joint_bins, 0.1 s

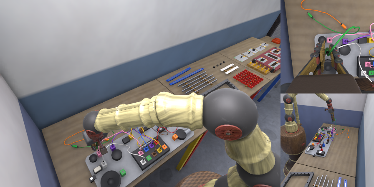R joints -49 6 26 94 -13 41 44, 457 425 1009, 25 7 -97, 23 -97 -1, 12. Torso joints 177. Base. Camera 31 411 1755, 64 -31 -70, -38 -92 6

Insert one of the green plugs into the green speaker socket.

127 117 131 141 129 126 130 13 128 128 128 128
